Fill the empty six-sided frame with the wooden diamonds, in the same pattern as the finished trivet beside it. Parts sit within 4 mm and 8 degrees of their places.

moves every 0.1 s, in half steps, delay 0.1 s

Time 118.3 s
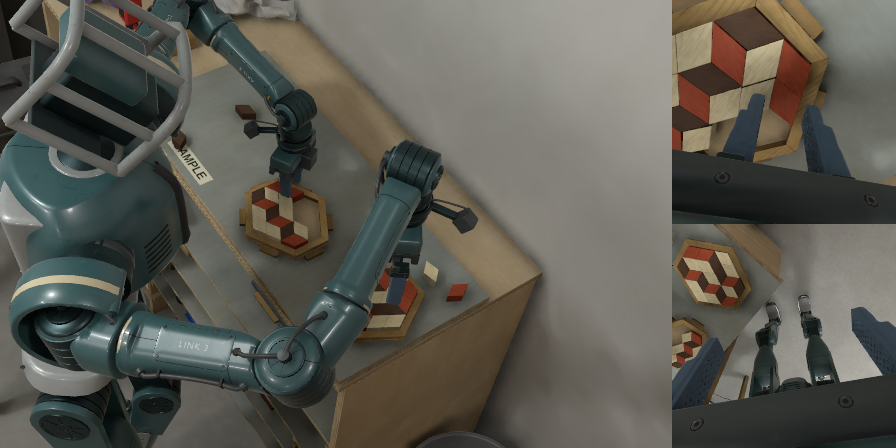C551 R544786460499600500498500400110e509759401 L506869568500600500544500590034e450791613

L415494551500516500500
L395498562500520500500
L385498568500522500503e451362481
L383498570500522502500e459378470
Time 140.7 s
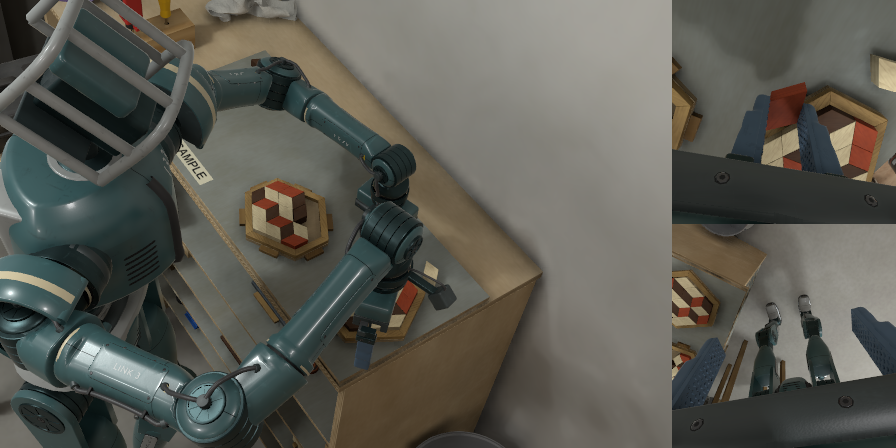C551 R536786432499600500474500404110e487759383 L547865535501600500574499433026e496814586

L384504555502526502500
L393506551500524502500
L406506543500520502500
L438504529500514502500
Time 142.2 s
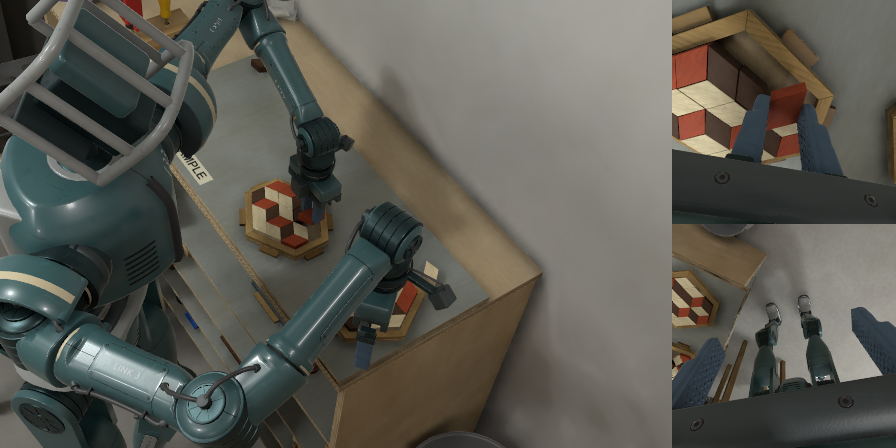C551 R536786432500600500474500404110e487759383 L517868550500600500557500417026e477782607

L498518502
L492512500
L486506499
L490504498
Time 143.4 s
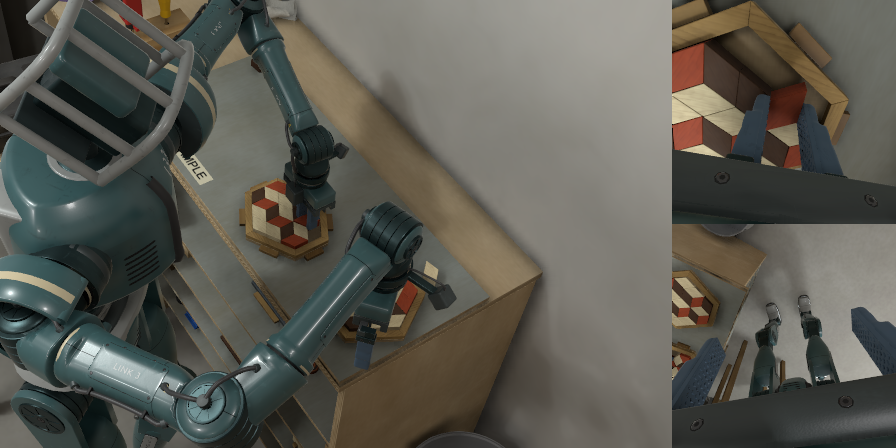C551 R536786432500600500474500404110e487759383 L515873550500600500556500417026e477784606

hold
hold
L500496500
L500490500
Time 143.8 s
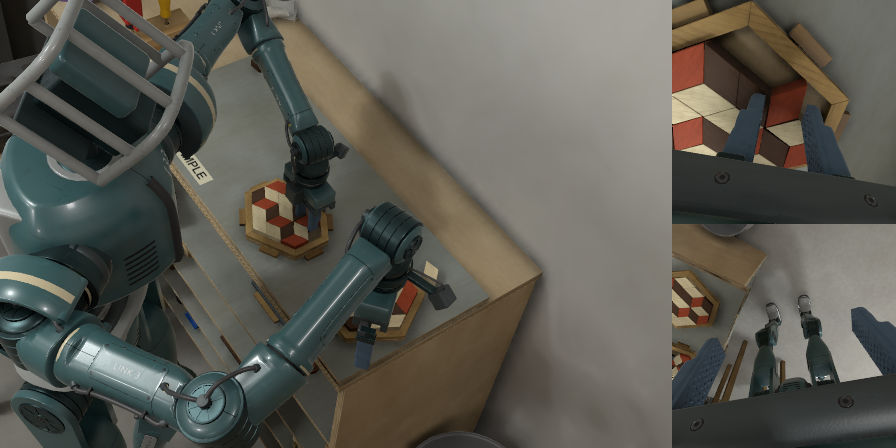C551 R536786432500600500474500404110e487759383 L514873550500600500556500417034e477784606

L500482500
L499476504500498500500
L496478524500490500500
L487486559500476500500
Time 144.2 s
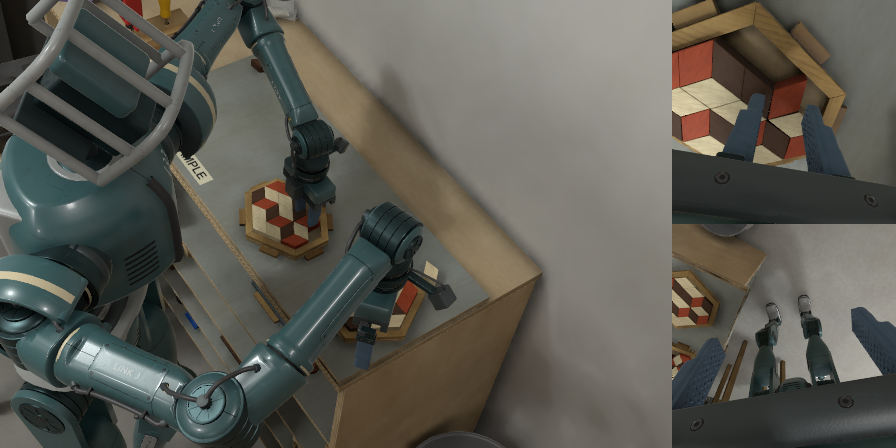C551 R536786432500600500474500404110e487759383 L514869551500600500557500418034e477781607

L479494590500462500503
L475496611500452500500
L474496619500450500503
L473498621500450498500
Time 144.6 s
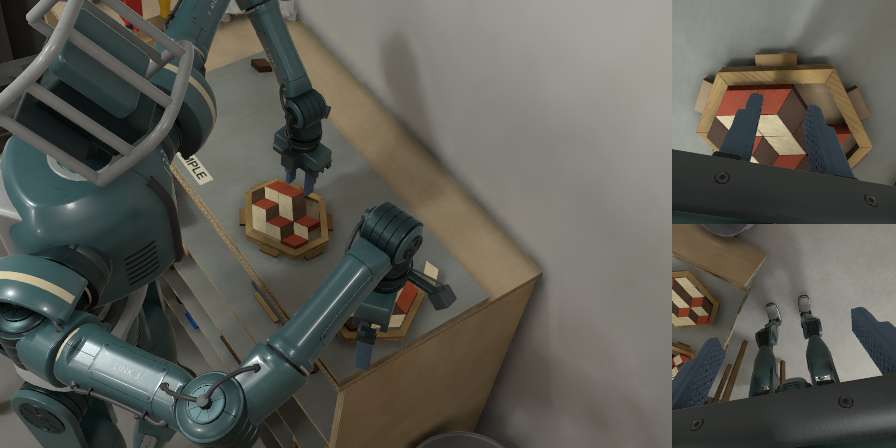C551 R536786432500600500474500404110e487759383 L509868571499600500579500439037e474758605

L473498623500448498500
L471498623500448500500
L471498621500450500503
L471498623500450500500
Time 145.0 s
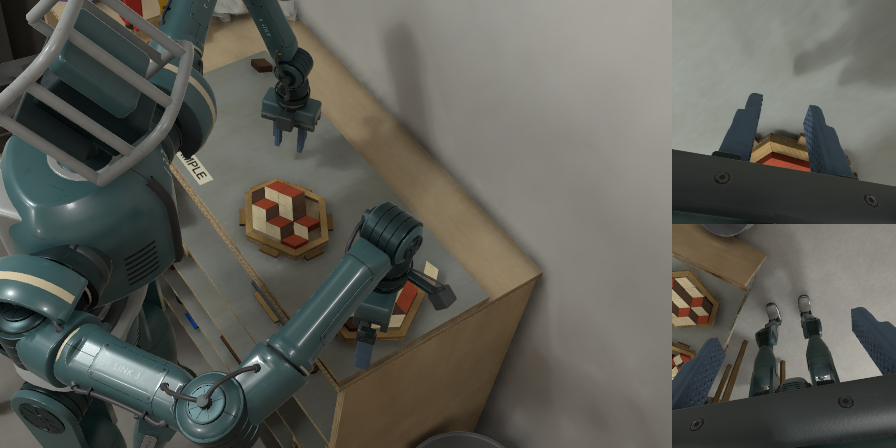C551 R536786432500600500474500404110e487759383 L503867598500600500596500473040e469745602

L471498623500448500500
L469500622500448500500
L469500620500448498500
L469500620500448498500
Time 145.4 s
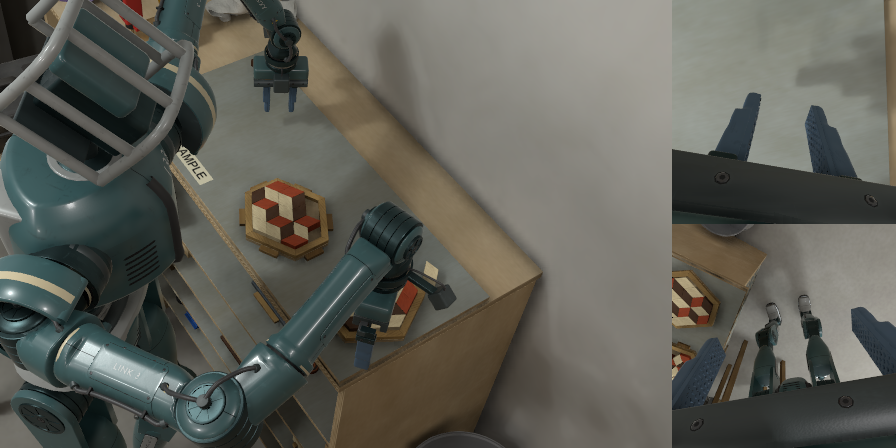C551 R536786432500600500474500404110e487759383 L497867625500600500599500512040e462748604

L469500620500448500500
L471502623500448500500
L472506617500450500500
L471508609500454500500
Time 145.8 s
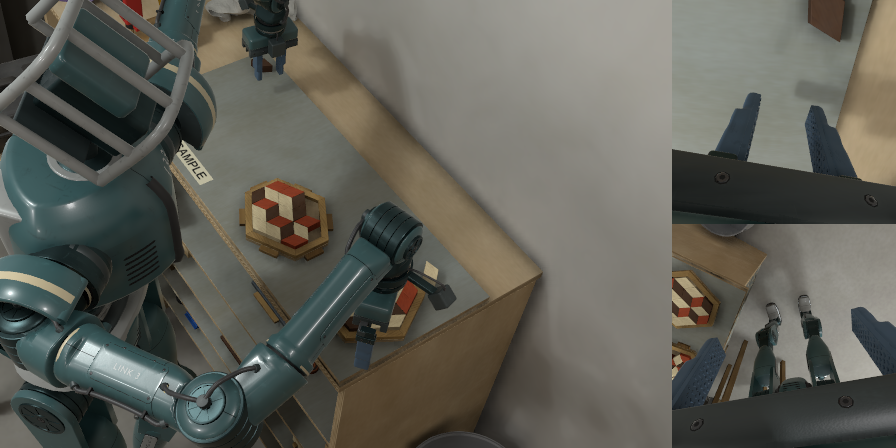C551 R536786432500600500474500404110e487759383 L491868651500600500587500549040e460757608

L480508584500466498500
L491506549502480498500
L496504524502490500500
hold
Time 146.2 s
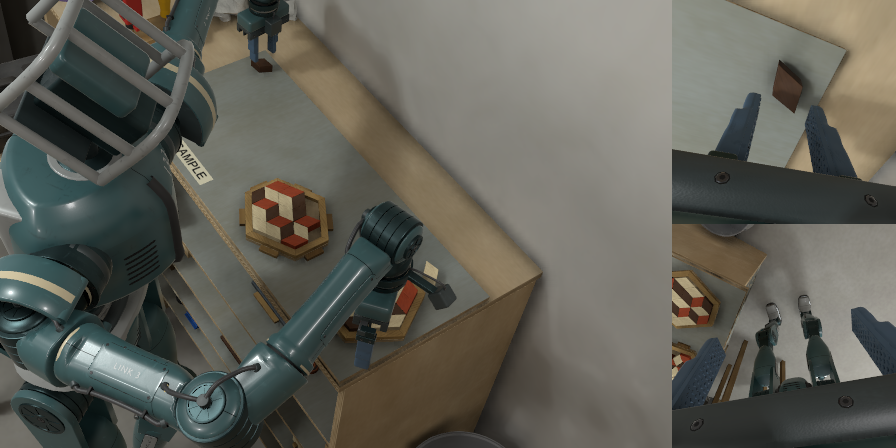C551 R536786432500600500474500404110e487759383 L487870666500600500575500567040e464769609

hold
hold
hold
hold
L500516502500502500500
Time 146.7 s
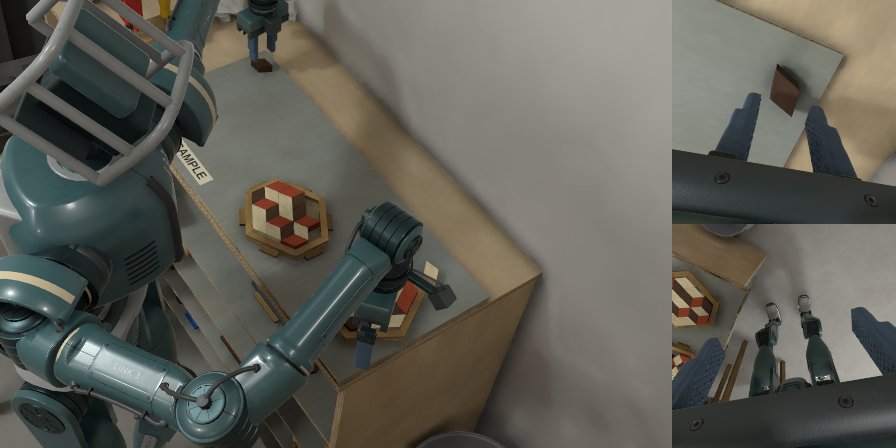C551 R536786432500600500474500404110e487759383 L487870667500600500574500567040e465770609

L497534504500504500500
L500536502
L500524502
L500514500
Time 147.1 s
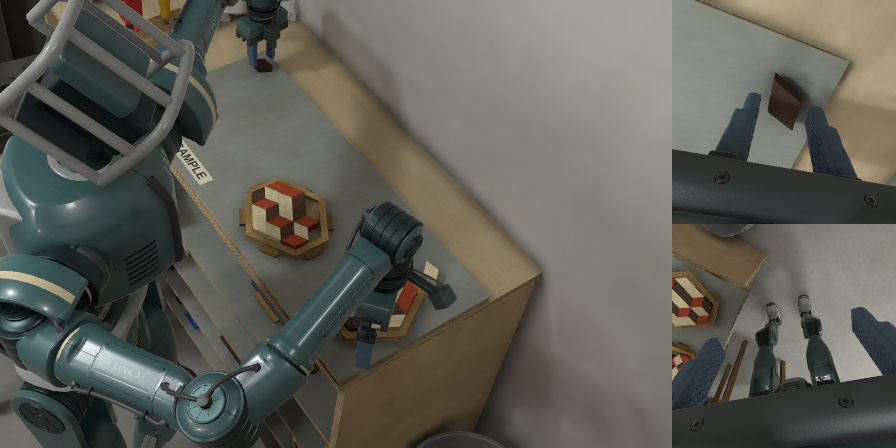C551 R536786432500600500474500404110e487759383 L487875667500600500575500566040e468775609

L500506500502500500481
hold
L498500500500500500500
hold
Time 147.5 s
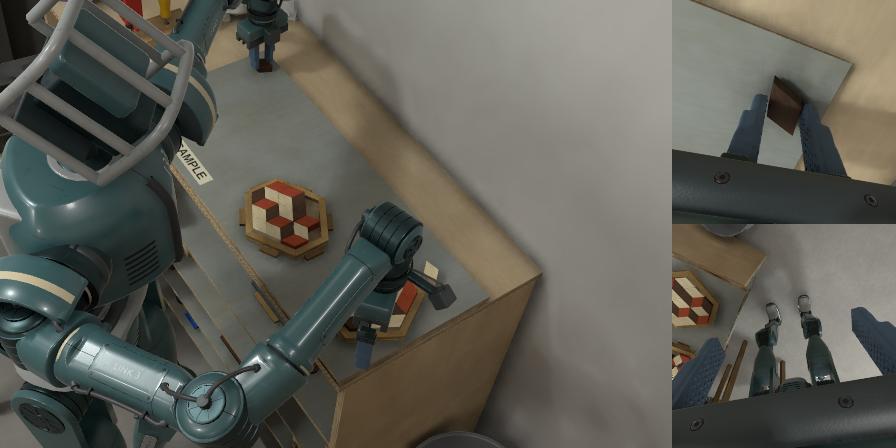C551 R536786432500600500474500404110e487759383 L487877667500600501575500566027e469776609

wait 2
L500498500500500500495
L500484500
L500470500
L500456498500502500500
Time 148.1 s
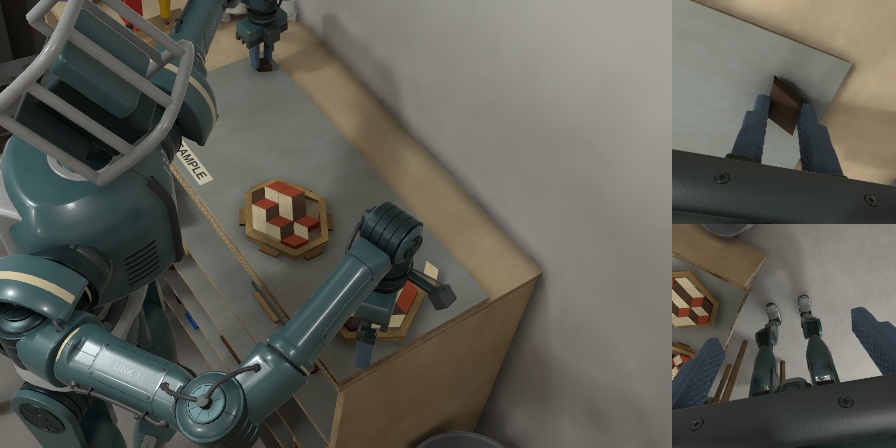C551 R536786432500600500474500404110e487759383 L487876667500600500575500566026e468775609

L502452488498504500500
L510464457500516500500
L521482421500532500500
L532492392500544500500
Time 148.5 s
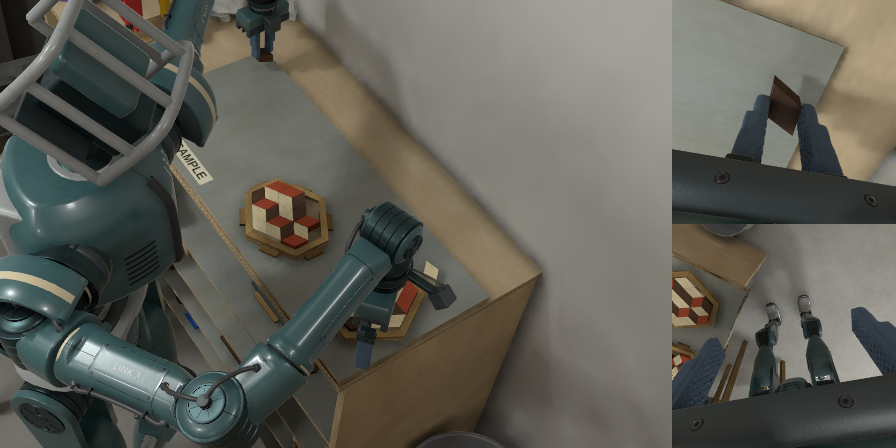C551 R536786432500600500474500404110e487759383 L488867663500600500579500562026e462765609

L535496378500548502500
L537500371500550502500
L535502370500550502500e505460485
L535504370498550500500
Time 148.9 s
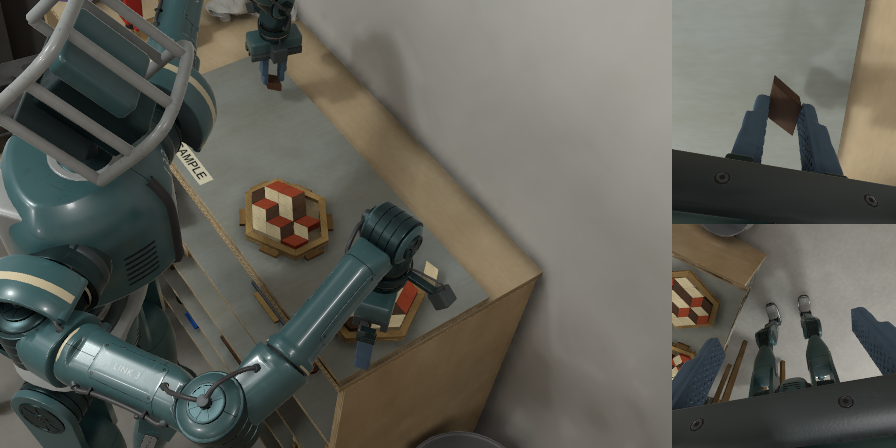C551 R536786432500600500474500404110e487759383 L495866638500600501595500531026e460751606

L535502370498550500500
L535502368500552502500
L535502370500552502500
L535504370500552502500e536504494
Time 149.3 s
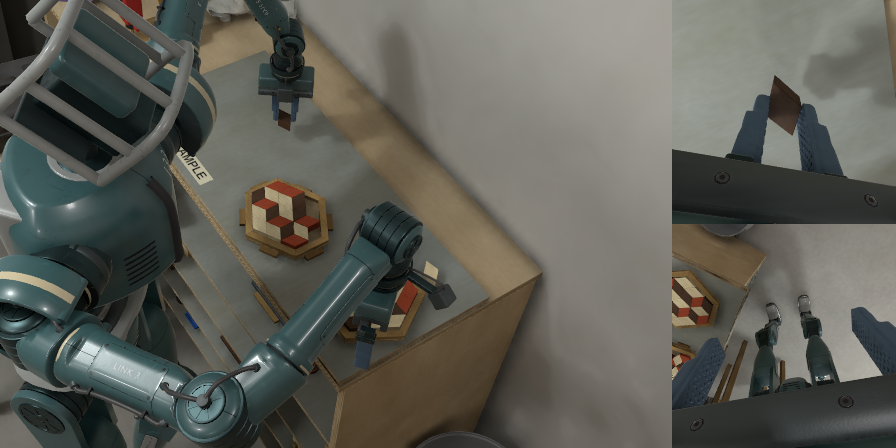C551 R536786432500600500474500404110e487759383 L502866610500600501600500493026e465745602

L535504370500550500500
L535502370500550500500
L534502372500552502500
L534504372498552502500
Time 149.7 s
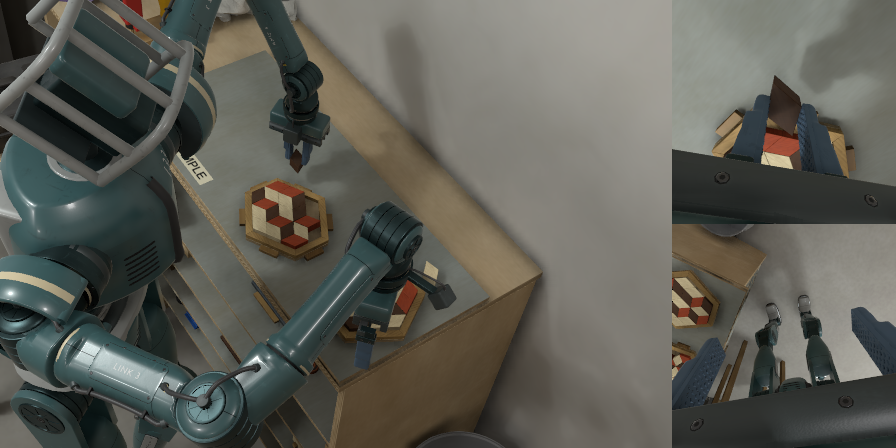C551 R536786432500600500474500404110e487759383 L509866581500600501590501456026e473748602

L532506374498550500500
L530506382500546500500
L527506401500538500500
L518506434500526500500
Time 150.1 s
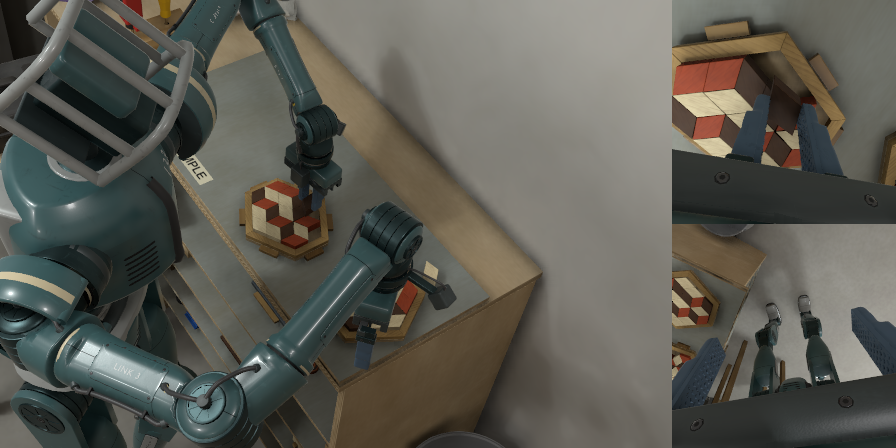C551 R536786432500600500474500404110e487759383 L516867554500600500567500426026e477775607

L510504467500514500500e509564485
L503504486
hold
hold
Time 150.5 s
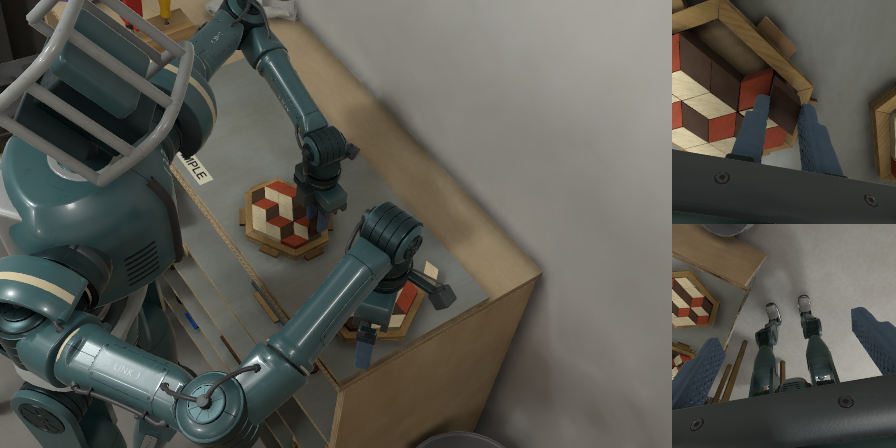C551 R536786432500600500474500404110e487759383 L519867544500600500557500418026e478794605

L500500500
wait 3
L500504498
L502508498
L502514498
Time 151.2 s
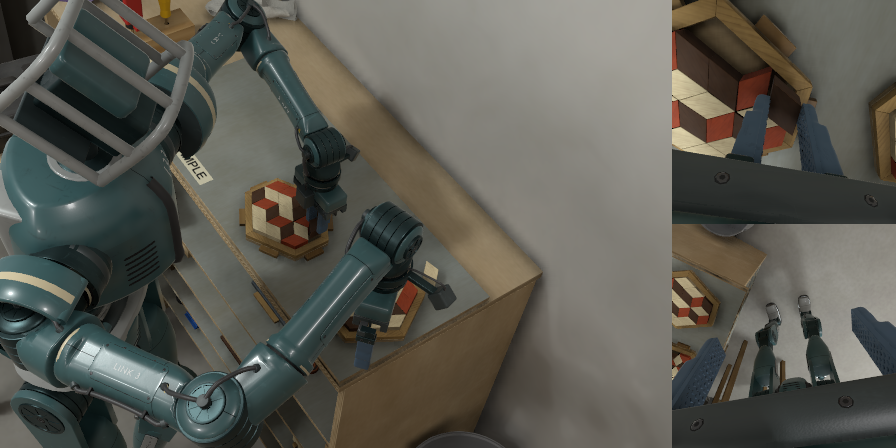C551 R536786432500600500474500404110e487759383 L519868544500600500557500418026e478795604

L500518500
L493512503
L491504504
L493504503
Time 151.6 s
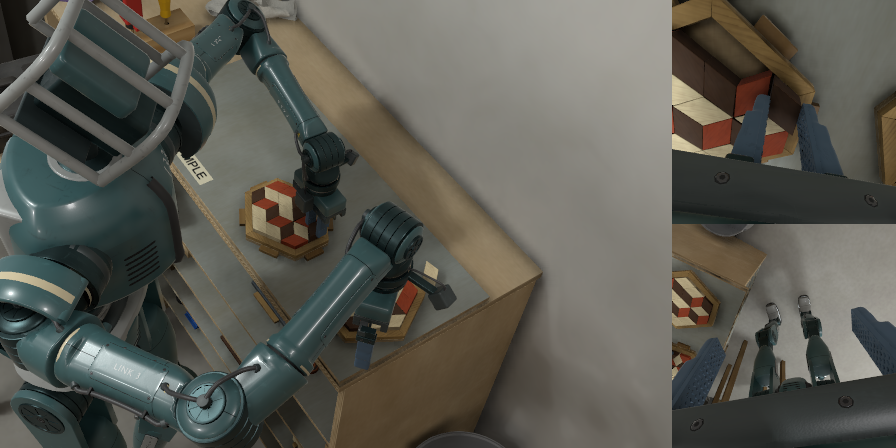C551 R536786432500600500474500404110e487759383 L519871544500600500557500418026e478796604

L498508500
L498510500
L498510500
hold
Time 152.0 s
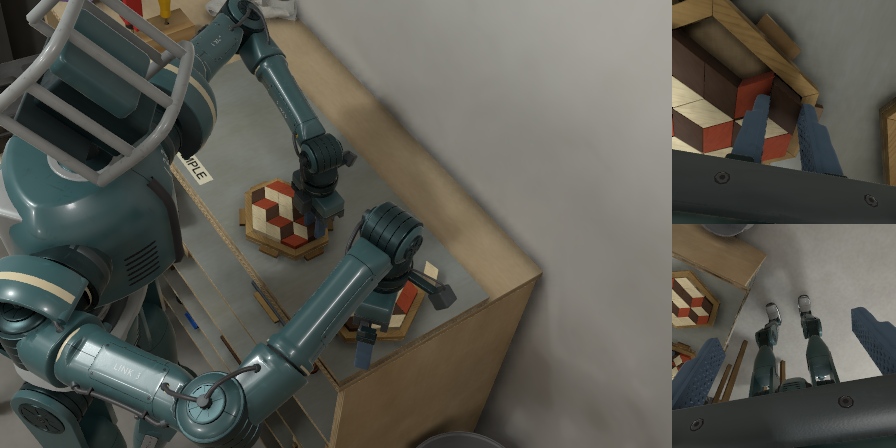C551 R536786432500600500474500404110e487759383 L518872544500600500557500418026e478796604

L498504498
hold
hold
L498502500500500500514
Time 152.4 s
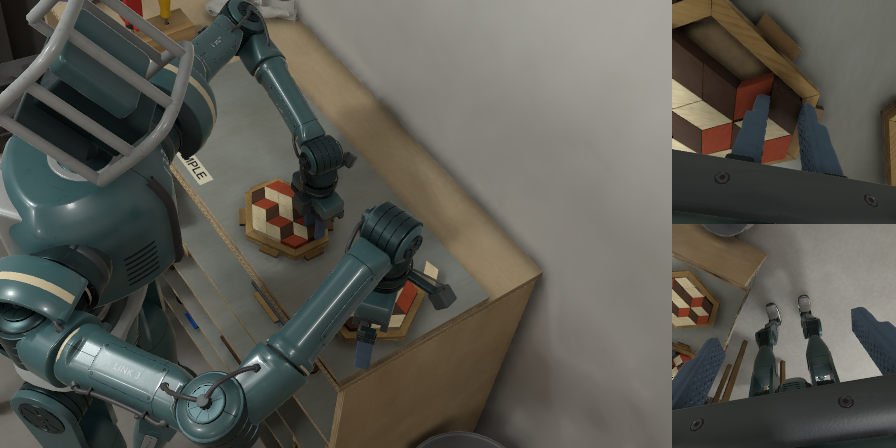C551 R536786432500600500474500404110e487759383 L518873544500600500557500418026e478797604

L498502500500500500508
hold
hold
L502498500
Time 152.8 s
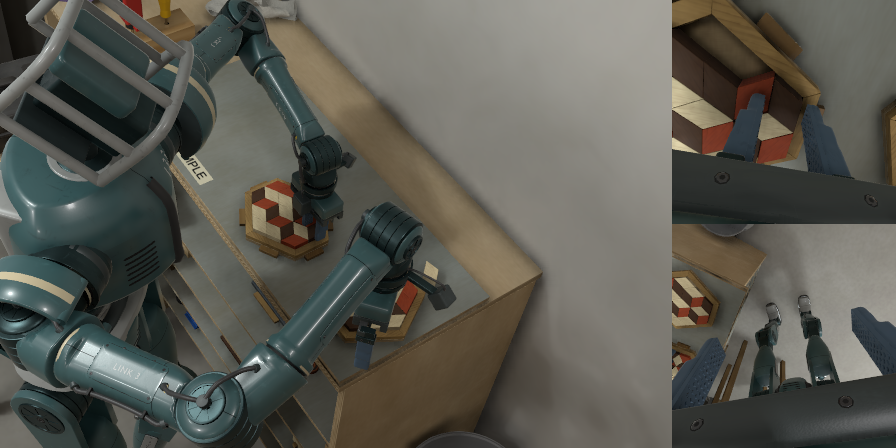C551 R536786432500600500474500404110e487759383 L518873544500600501557500418034e477797604

L500490500
L502482498
L504476499
L523478494500492500503
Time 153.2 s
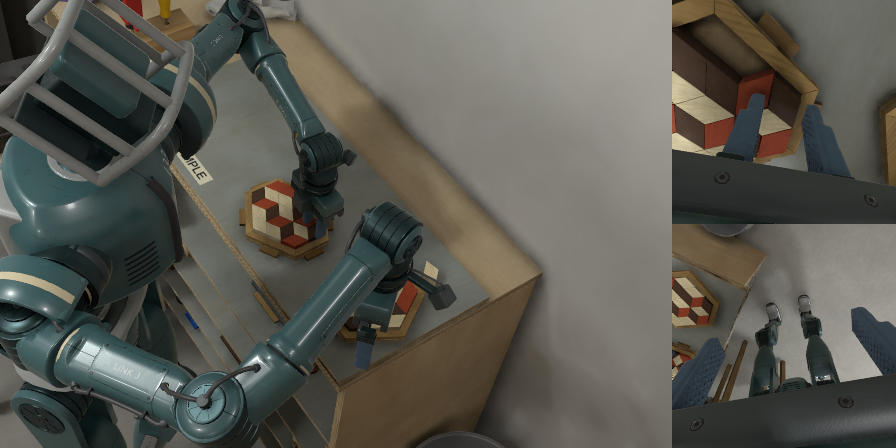C551 R536786432500600500474500404110e487759383 L518870544500600500557500418034e478796604

L554486484500480500500
L580494472498470502504
L600498466498462500500
L609500461500458500500
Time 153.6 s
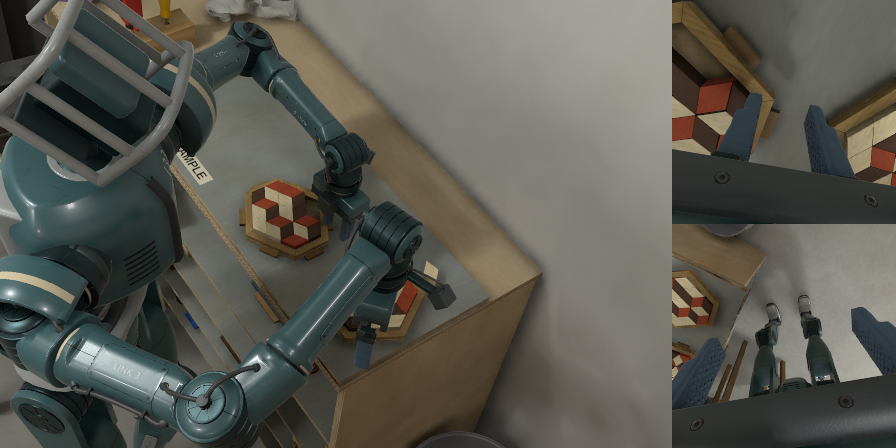C551 R536786432500600500474500404110e487759383 L532868540500600499569500428038e482806599

L611500460500458500500
L613500462500458498500
L611504464500458498500
L607504463500458498503
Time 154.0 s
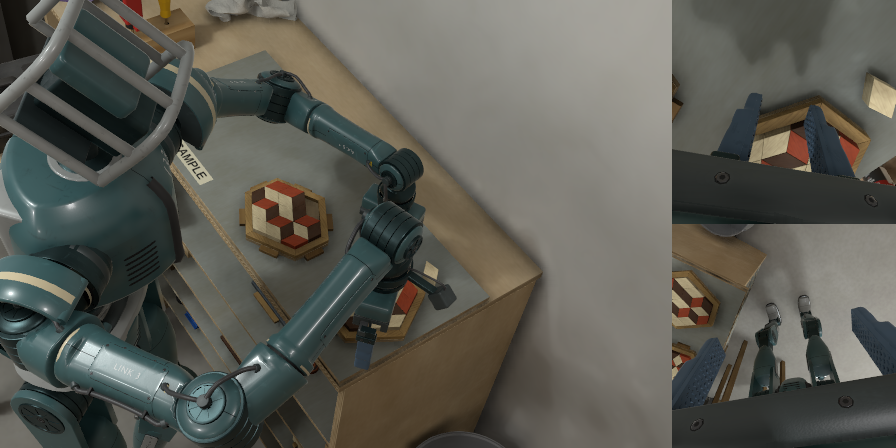C551 R536786432500600500474500404110e487759383 L556868531499600500588500453038e497819582

L600504466500462498500
L576504476500472498500
L545504486500484498500
L521504496500492498500
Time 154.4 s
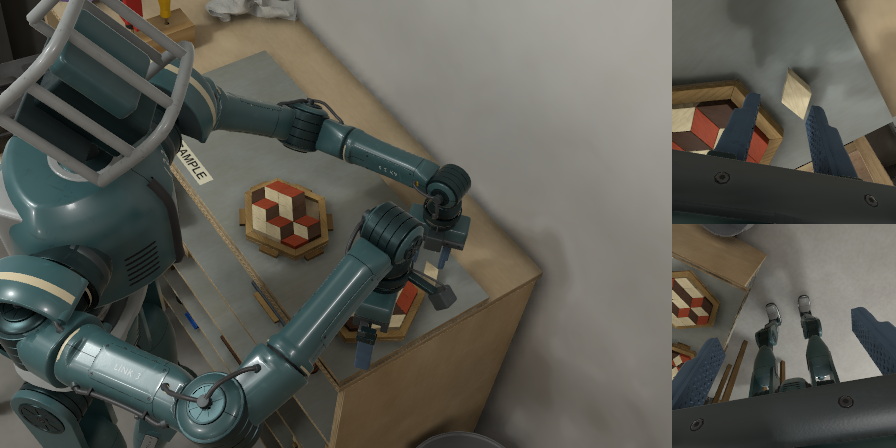C551 R536786432500600500474500404110e487759383 L574868524499600500597501476041e510819565

L508502500500496498500
L504500501
hold
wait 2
L500520502500502500500e495512495
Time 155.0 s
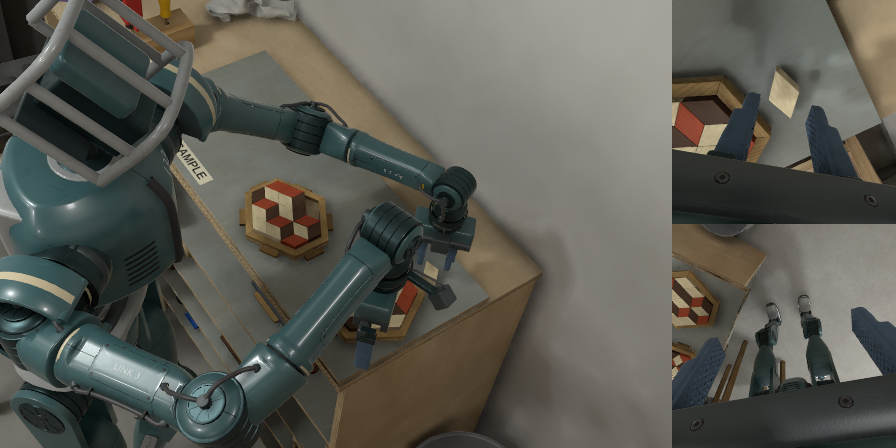C551 R536786432500600500474500404110e487759383 L576869524500600500598500478041e512819562

L499538504500504500500
L500538502500504500500
L500526500
L500514500
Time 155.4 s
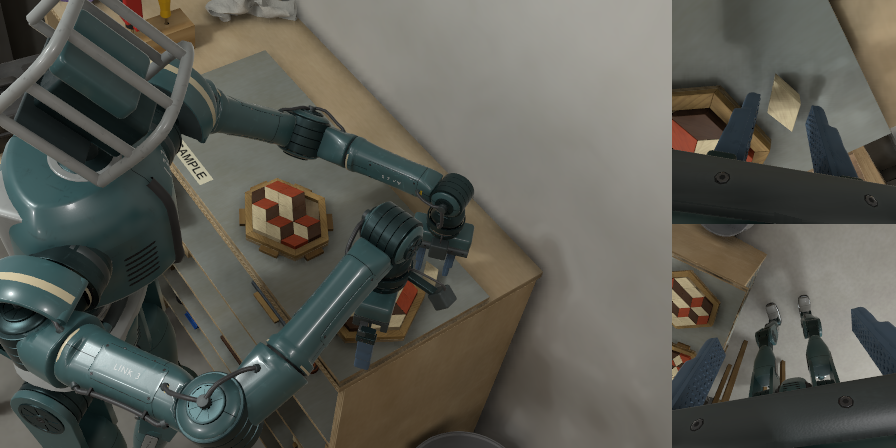C551 R536786432500600500474500404110e487759383 L576874524500600500597500476041e511821561

L500506500500500500480
hold
hold
hold
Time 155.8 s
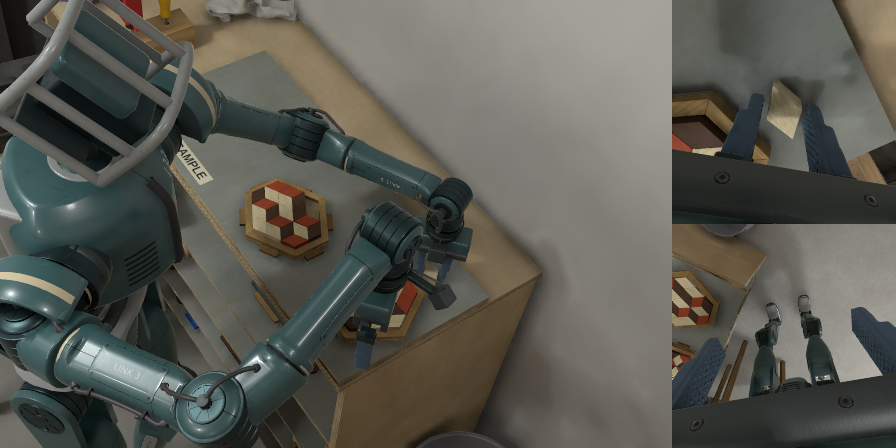C551 R536786432500600500474500404110e487759383 L576876524500600500597500476031e510822561

hold
hold
L500498500500500500495
L500486500
L500470500
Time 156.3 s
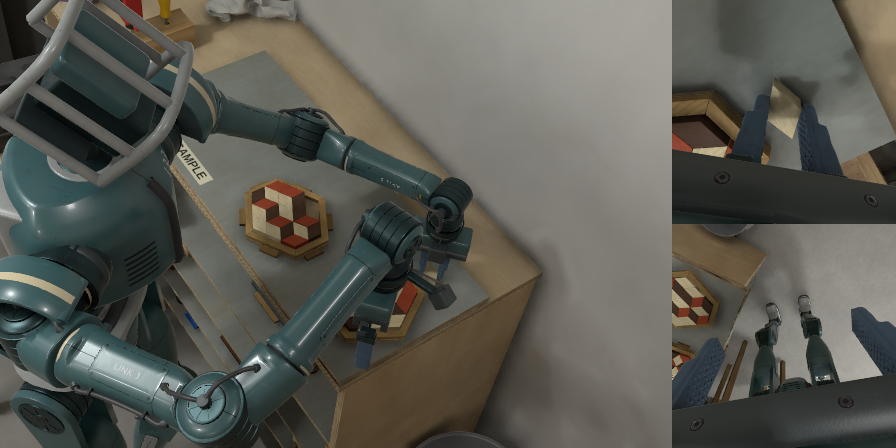C551 R536786432500600500474500404110e487759383 L576876524500600500597500476026e510822561

L498458502
L489454504500498500500
L462466519500494500500
L432482538500490500500e452510562
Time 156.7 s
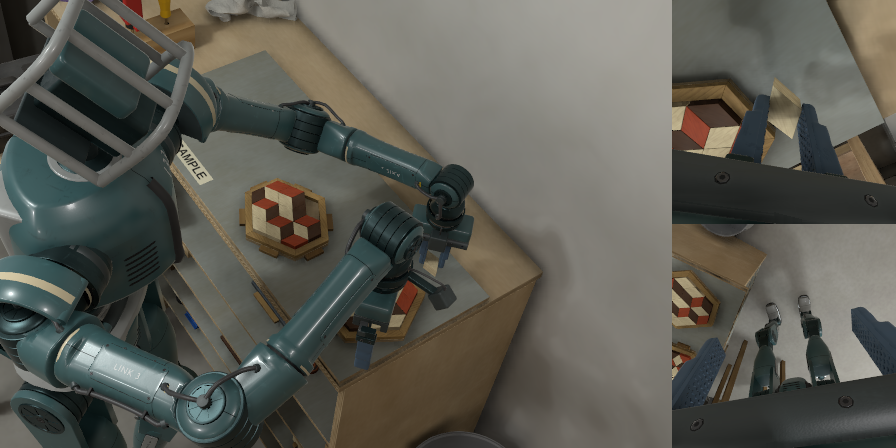C551 R536786432500600500474500404110e487759383 L575867525500600500597500477026e511819563

L407494552500486500500e432512579
L394500557502484500500
L389502561502484502500
L389500561500482502500
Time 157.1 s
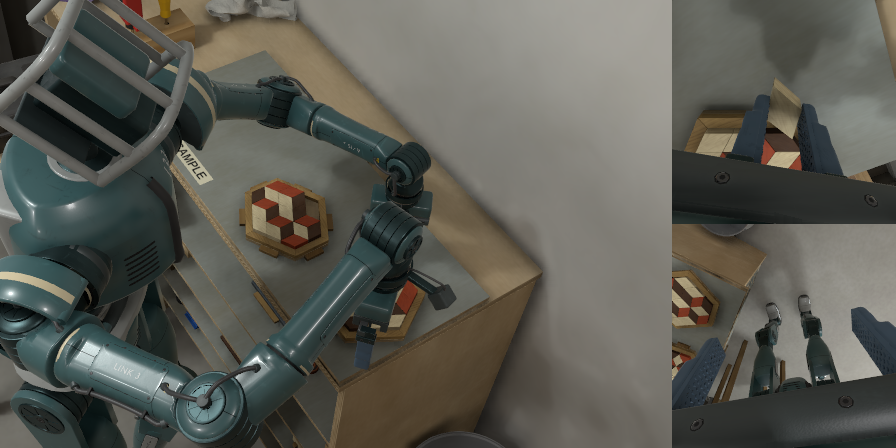C551 R536786432499600500474500404110e487759383 L554866537501600500599499488026e497821580

L394502557500482502500e413448585
L398504554500484502500e420428577
L417504543500488502500e443408565
L439502533500492500500e473390548
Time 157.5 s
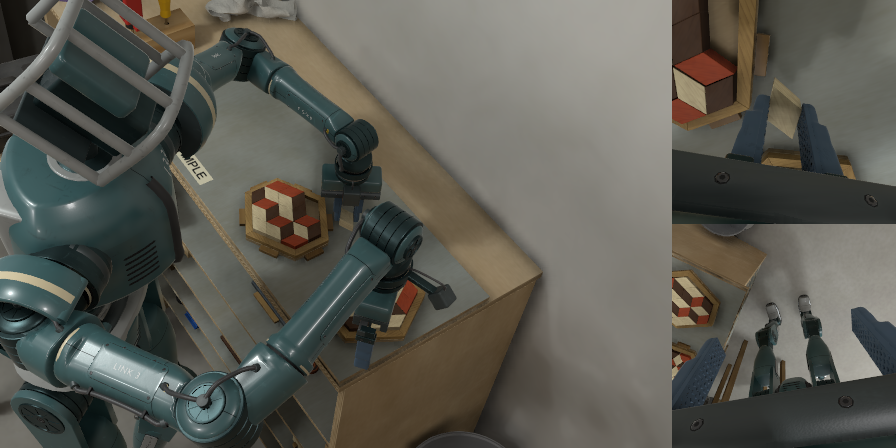C551 R536786432500600500474500404110e487759383 L532866549500600500600500500026e479809599

L450502527500492500500e494374533
L455504522500494500500
Re500502500 L466504516500496500500e527378499
L478502510e520424492
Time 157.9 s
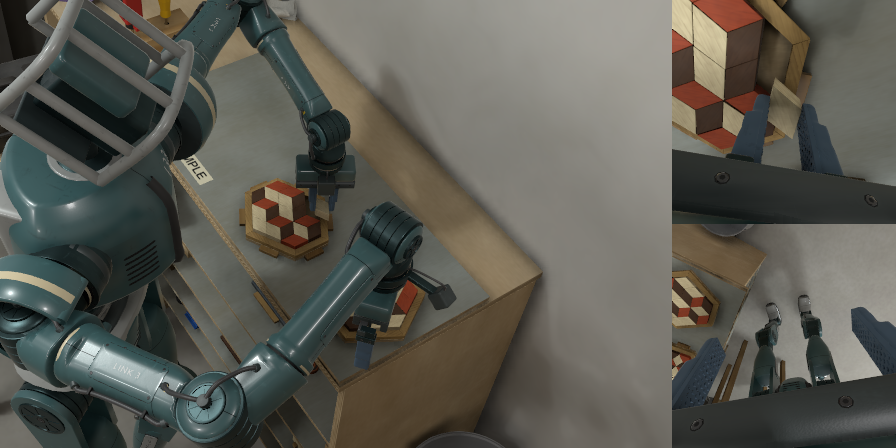C551 R536786432500600500474500404110e487759383 L521867555500600501600499505026e476782607

L489500506500498502500e509462496
L495500505500498502500e505486497
hold
hold
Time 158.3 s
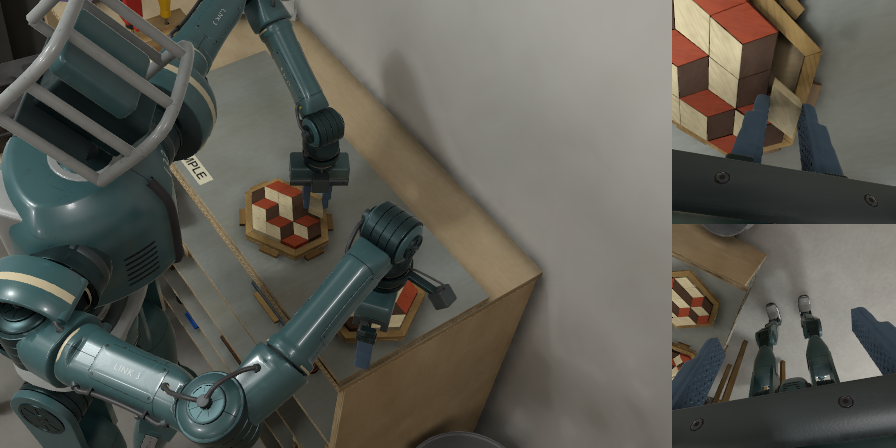C551 R536786432500600500474500403110e487759383 L518867556500600500600500507026e479771606

hold
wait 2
L499508506
L500514510
L500518508
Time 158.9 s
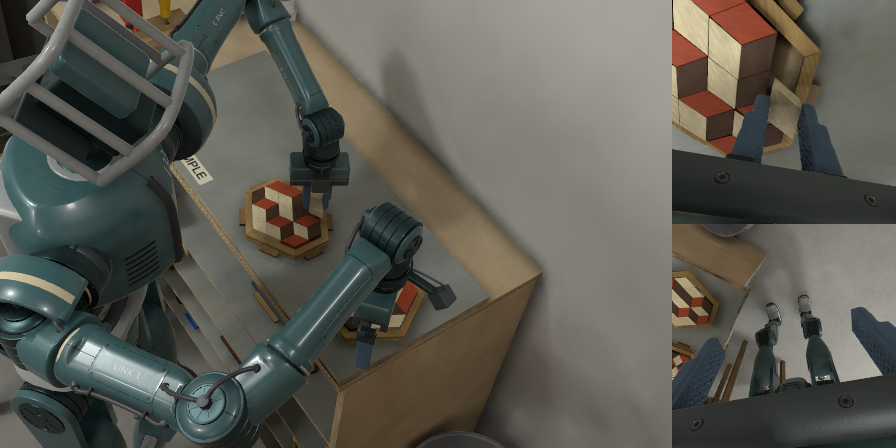C551 R536786432500600500474500404110e487759383 L518868557500600500600500507026e479771606

L500518502500498498500
L495512495
L492506490500500500500
L493504493
